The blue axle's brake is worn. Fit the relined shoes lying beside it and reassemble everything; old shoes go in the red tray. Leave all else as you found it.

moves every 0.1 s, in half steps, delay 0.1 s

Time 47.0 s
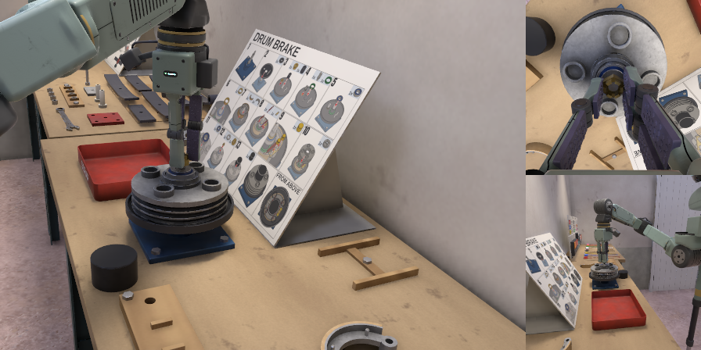C523 R471568431500600500520500598021e434532352

R498500499500378500500e503506499
R498500499500388500500
R500498500500428500500
R500496500
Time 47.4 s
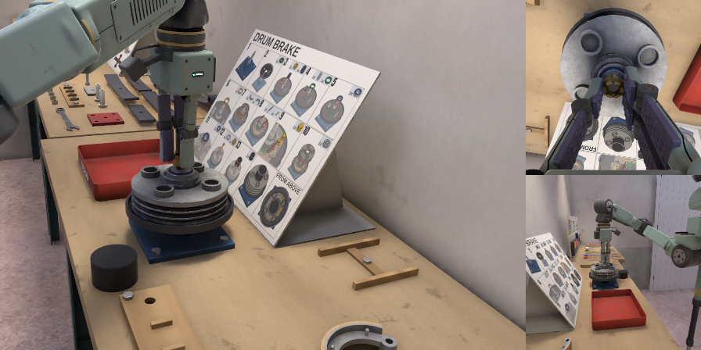C523 R471568431501600500430500572021e435534352

hold
hold
hold
R502474497500504500500
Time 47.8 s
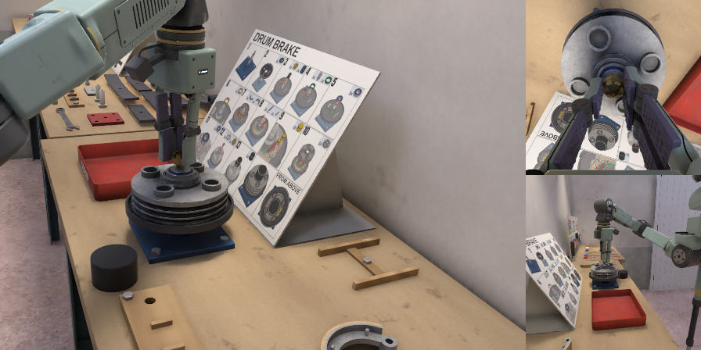C523 R471568431501600500422500563021e436535353

R503454488500514500500e487470502
R511466452500536500500e466474479
R523496413500556500500e447490456
R530522394502566501500
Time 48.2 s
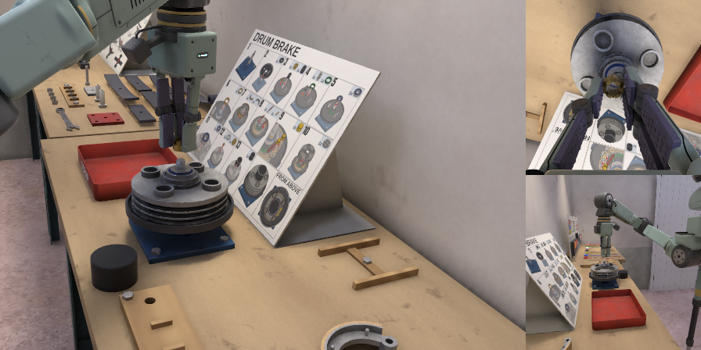C523 R472562427501600500430501572021e433531352

R528538397500566500500
R520566425498552499500
R513594452497536501500
R509612470500518500500
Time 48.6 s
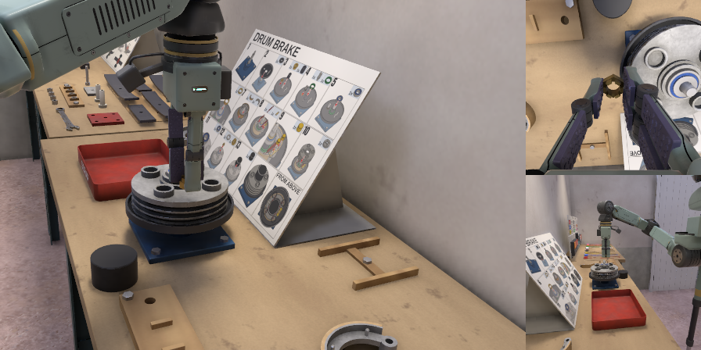C523 R477569407500600500467500595021e422535341

R508610476500506500500
R503598483
R501576491
R499546497
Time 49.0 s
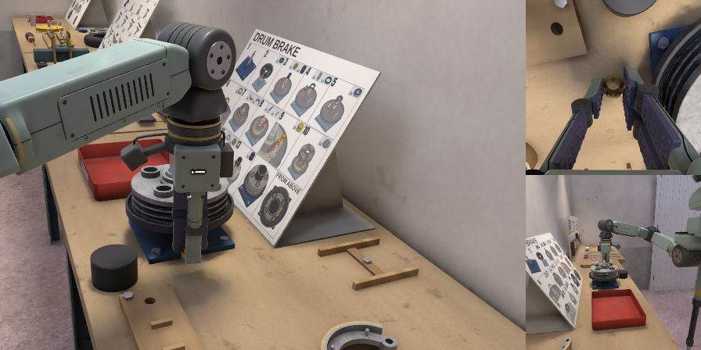C523 R479592402500600500475500597021e420546336

R500522500
R500508500
hold
hold
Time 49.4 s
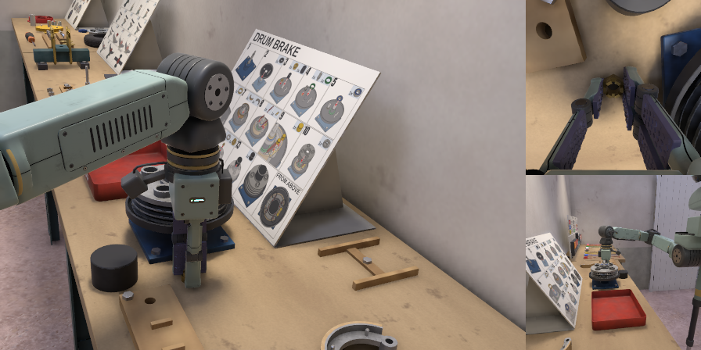C523 R479598402500600500475500597021e419550335

R500500500500500500511
hold
hold
hold
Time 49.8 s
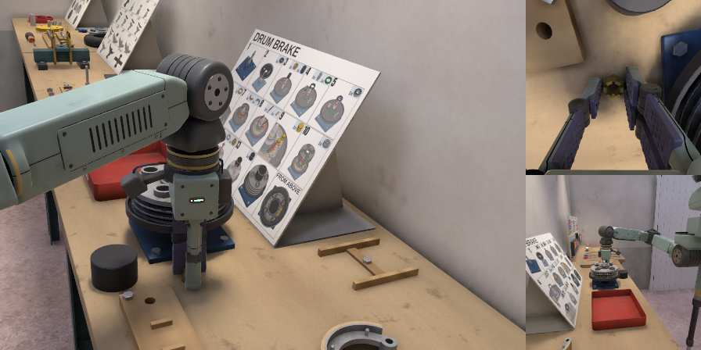C523 R479598402500600500475500597029e419550335

hold
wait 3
R500478500
R500452500
R500432500
